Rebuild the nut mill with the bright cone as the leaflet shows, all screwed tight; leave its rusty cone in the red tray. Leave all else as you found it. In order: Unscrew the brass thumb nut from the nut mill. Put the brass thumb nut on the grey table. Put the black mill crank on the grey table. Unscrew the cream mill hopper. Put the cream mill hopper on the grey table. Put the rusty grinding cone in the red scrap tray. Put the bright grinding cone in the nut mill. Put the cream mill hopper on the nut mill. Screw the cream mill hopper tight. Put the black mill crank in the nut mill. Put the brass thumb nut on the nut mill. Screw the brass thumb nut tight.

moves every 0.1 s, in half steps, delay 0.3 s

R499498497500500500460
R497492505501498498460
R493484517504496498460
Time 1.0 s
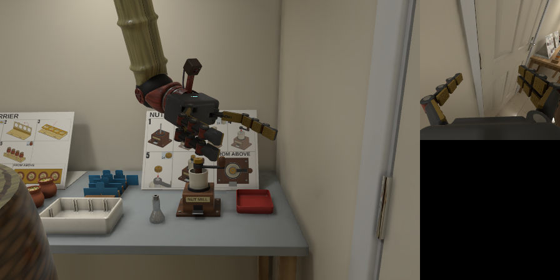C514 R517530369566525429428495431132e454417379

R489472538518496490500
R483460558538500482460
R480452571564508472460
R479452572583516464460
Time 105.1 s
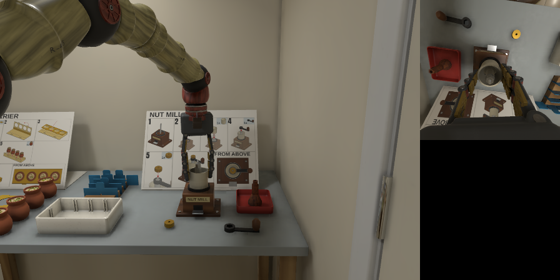C514 R491580469500600500400500498056e452478376

R501498498502604501500
R501498498502604501500
R501498498502604501500
R501498498502604501500
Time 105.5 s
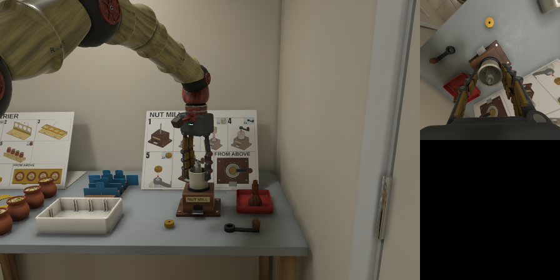C514 R490580469500600500431500572056e452478376

R501498498502604501500
R501498498502604501500
R501498498502604501500
R502498497503602499500
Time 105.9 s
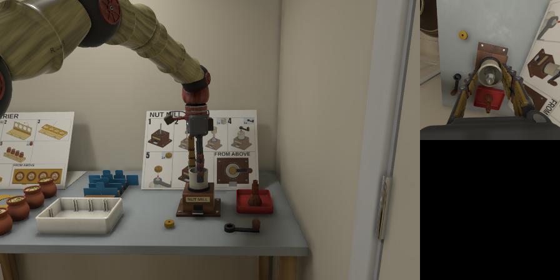C514 R490580469500600499489501599056e452478376

R502498497503592499500
R502498497501582498500
R502498497501570498500
R499498497501558498500
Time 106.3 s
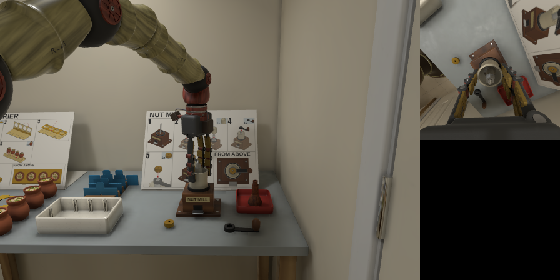C514 R490580469500600500566501575056e452478376

R499498497503554499500
R499498497502554501500
R502498497500554500500
R501498498500554500500
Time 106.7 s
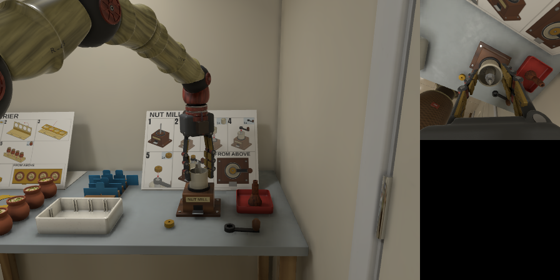C514 R491580469500600500591500542056e452478376

R501496498501552498500
R502496501501542498500
R501496498500526500500
R501494496500514500500
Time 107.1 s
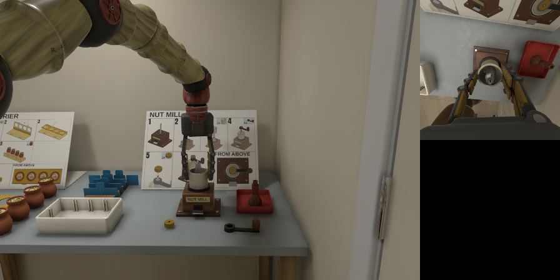C514 R490580469499600500600501502057e452478376

hold
hold
R502494494500502500513
hold
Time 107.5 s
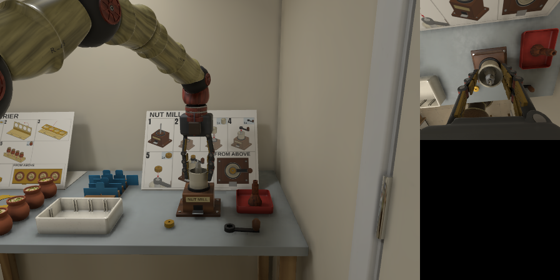C514 R490580469500600500599500488056e452478376

hold
hold
hold
hold
hold
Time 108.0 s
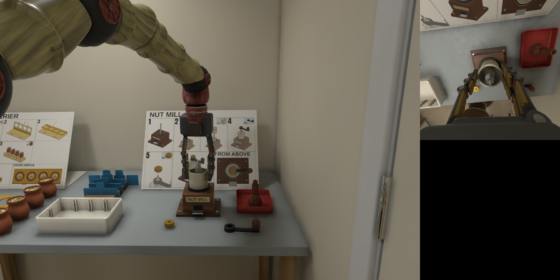C514 R491580469500600500599500487060e452478376

R498498499
hold
hold
hold
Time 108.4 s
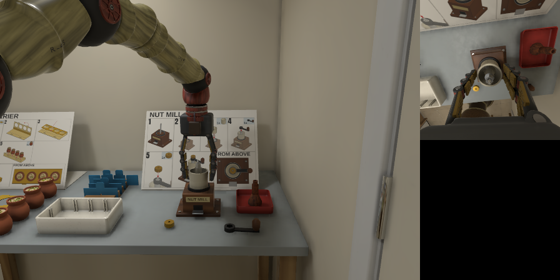C514 R491580469500600500599500487069e452478376

R502484497
R502466497500500500477
R502442497
R503432492502496501500
R513446477502482501500
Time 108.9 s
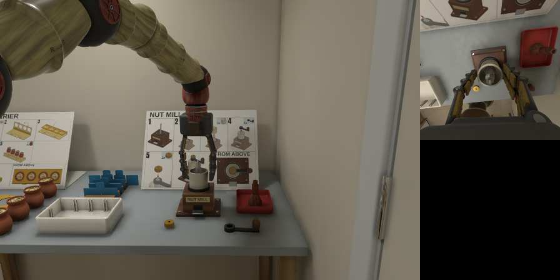C514 R491579469500600500599500487069e452477375

R527476458500464500500
R541512438498438499500
R549530429500414500500
R550544423500398500500
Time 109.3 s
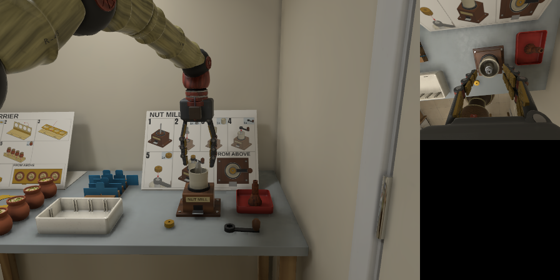C514 R492568467500600501600500492065e452473372

R551550426500394500500
R546558430498394499500
R542562436498396499500
R535566444498406499500
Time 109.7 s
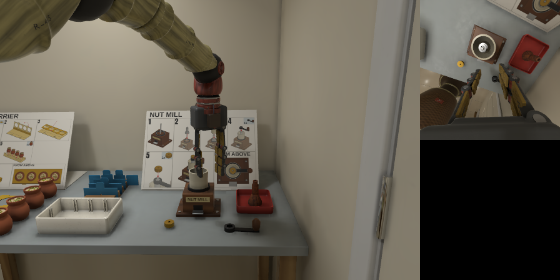C514 R502575452500600501584500554046e456469363

R530560455500422500500
R517548470501450498500
R508534484499476497500
R502516494
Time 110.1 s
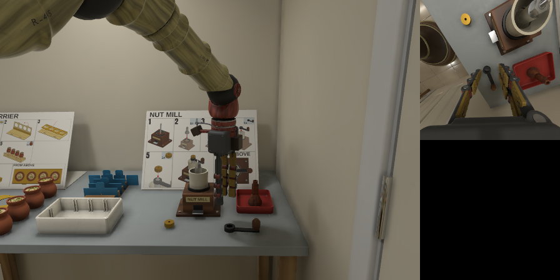C514 R509587441499600500536500593046e460470361

hold
hold
hold
hold
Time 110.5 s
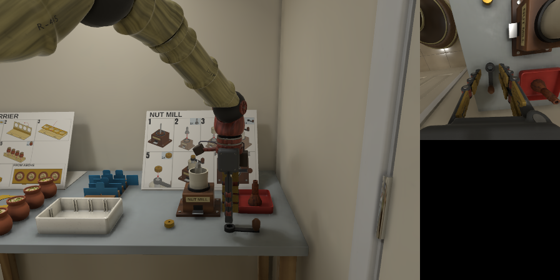C514 R512596437500600500513500599046e462472361

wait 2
R497506498
R496518499502500501500
R496532499
R498534499
R499530497
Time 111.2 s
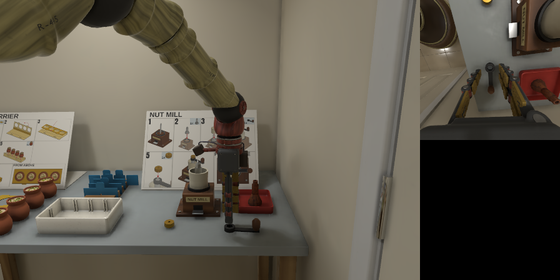C514 R512596437500600500513500599046e462472361

R498518499
R498508499
hold
hold
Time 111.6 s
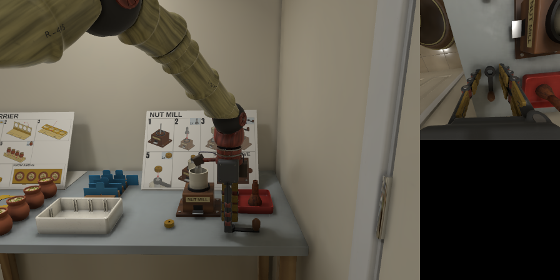C514 R512603437499600500513500599046e463475363

R499496497500500500474
hold
hold
R498496499
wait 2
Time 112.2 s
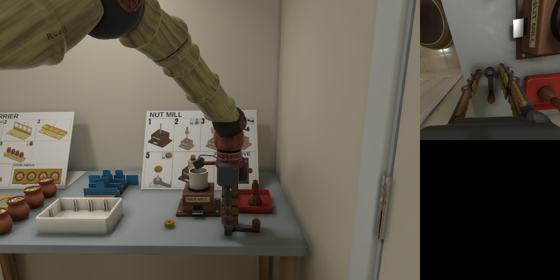C514 R512604437499600500513500599046e464476364

hold
hold
hold
hold
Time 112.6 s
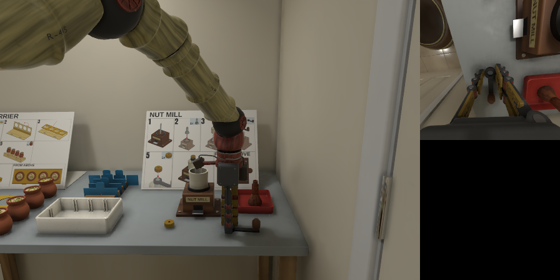C514 R512604437499600500513500599029e464476364

R498496499500500500490
hold
hold
Re498512503
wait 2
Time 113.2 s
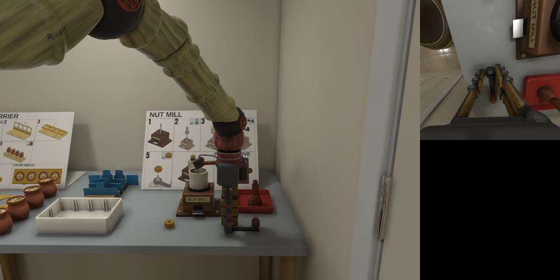C514 R512604437499600500513500599027e464476364

hold
R499484497
R498468499
R493438507
R483416518500502500500
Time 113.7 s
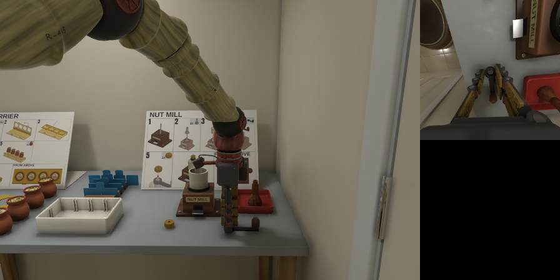C514 R512604437499600500513500599027e464476364

R475396534
R465392549
R458394561500498500500
R451402568
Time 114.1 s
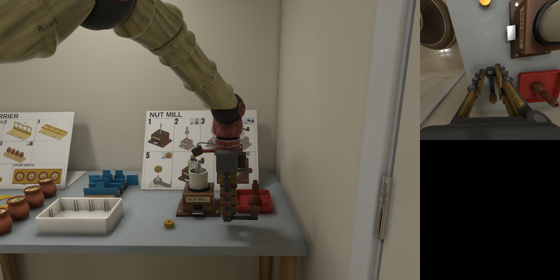C514 R510594439499600500514500599027e461472361

R446410575500496500500
R445420576
R447440573500496500500
R454462563502496501500
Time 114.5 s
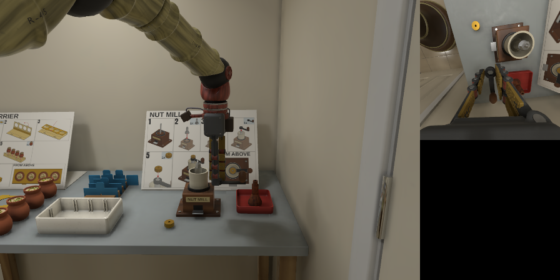C514 R502573451500600500513500599027e455468363

R468490541502496501500
R485508519
R497510505
hold
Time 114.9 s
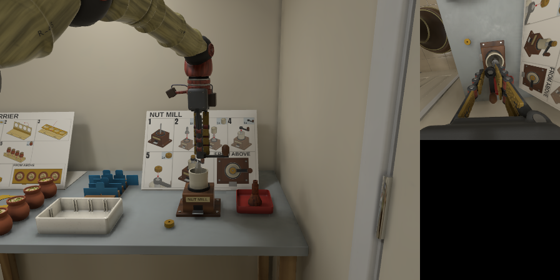C514 R491560467500600500510500599027e451472372

hold
hold
hold
hold
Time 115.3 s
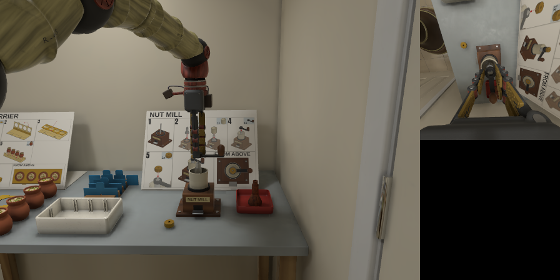C514 R490562469499600500510500600027e451473373

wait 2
R501500496
R501504496500502500500
R502508497500504500500
R502508497500504500500
R502510497500504500500
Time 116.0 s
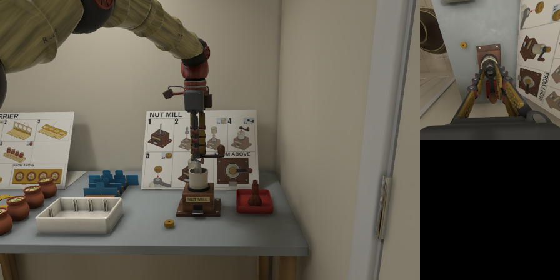C514 R490563469499600500510500600027e451473373

R501508496501504498500
R499508497
R499506497500502500500
R499508497
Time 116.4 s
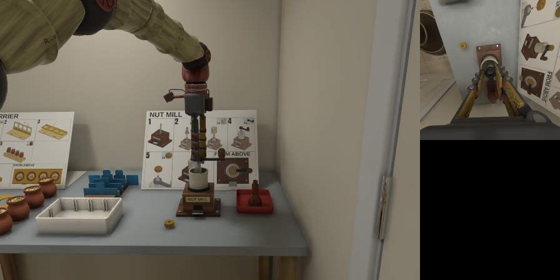C514 R490565469499600500512500599027e451474373

R501510498
R499510497
R499508497
R499506497
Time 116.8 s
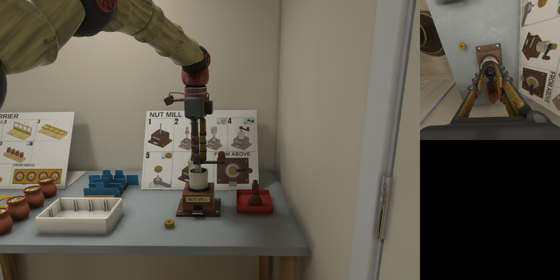C514 R490568469499600500514500599027e451475374

R502506497
hold
hold
hold
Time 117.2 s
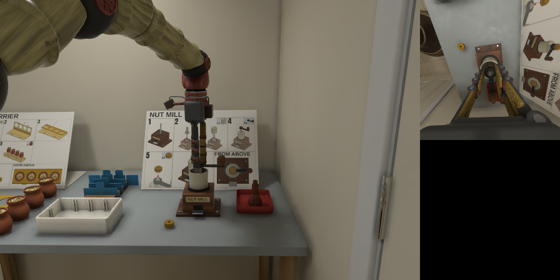C514 R490570469499600500514500599027e451475374

R499500497500500500514
hold
hold
hold
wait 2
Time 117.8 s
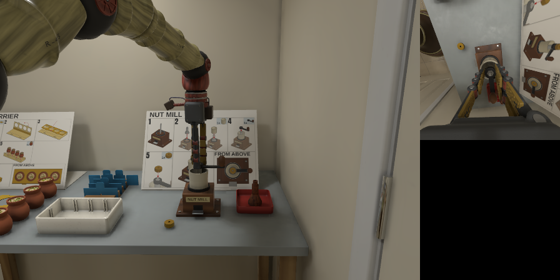C514 R490570469499600500514500599027e451475374

hold
hold
hold
hold
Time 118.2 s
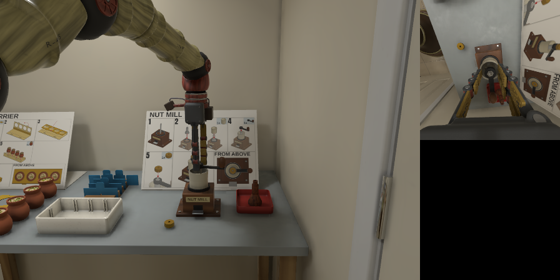C514 R490571469499600500514500599041e451475374

R501484498
R501468496
R497448493501494498500
R493440486500484500500
R479460470500460500500
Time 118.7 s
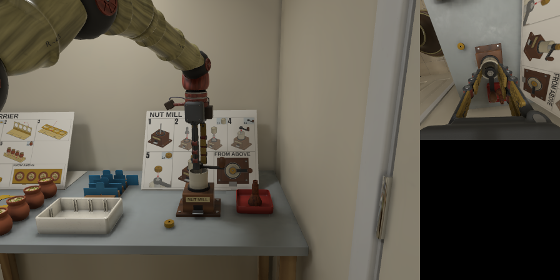C514 R490569469499600500514500599041e451475374

R470492454500438500500
R463522447500416500500
R463534447500404500500
R465546448500400500500
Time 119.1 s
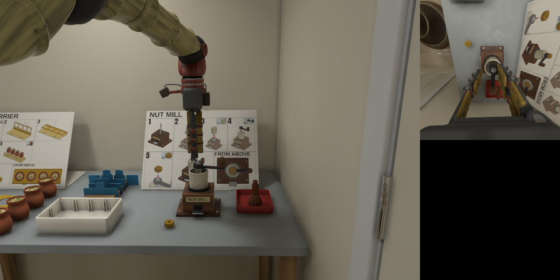C514 R488561465500600500494500600041e449470370

R465552451500400500500
R469554453500398500500
R469558456498398499500
R474560459498398499500
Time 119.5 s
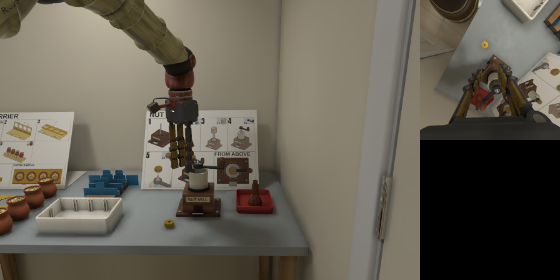C514 R479571453500600501427499568041e444463361

R476564463500400500500
R480564468500410500500
R483562475500426500500
R491550485500452500500
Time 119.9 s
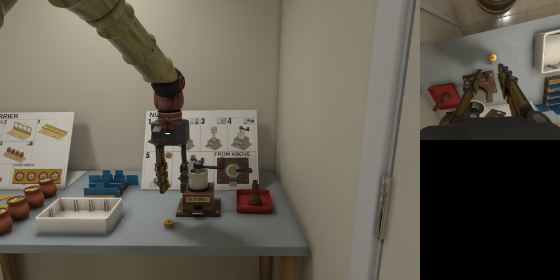C514 R474582446500600500401500511041e442463359

R496532492500476500500
R499514494
hold
hold
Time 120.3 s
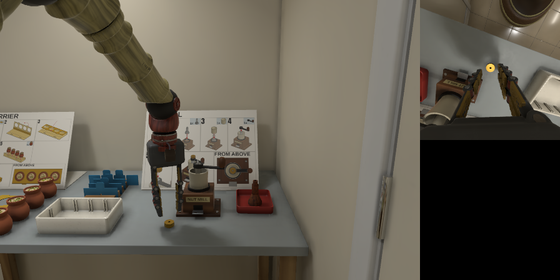C514 R471594442500600500406500466041e442465360

R501496498
hold
R501498498
hold
hold
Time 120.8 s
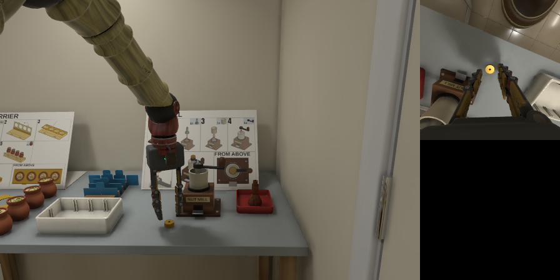C514 R471596442500600500406500465041e442466361

R501504498
R501514498
R501528498
R501532498
R501528498
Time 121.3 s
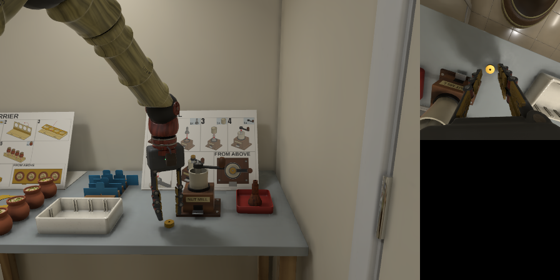C514 R471597442500600500406500465041e442466361

R499518497
hold
hold
R501496498
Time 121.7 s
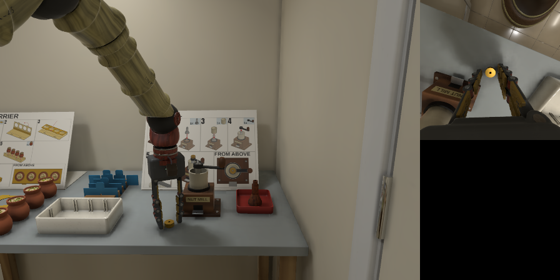C514 R471604442500600500406500465041e443469364

R501498498502500501477
hold
R501496498500500500500
hold
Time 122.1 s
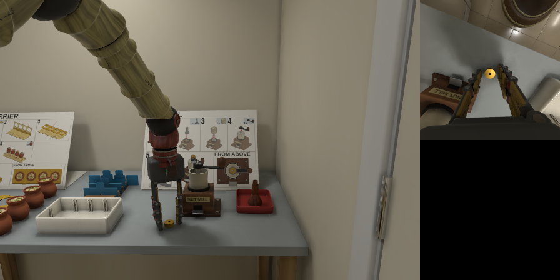C514 R471604442500600500406500465041e443469364

hold
hold
hold
hold
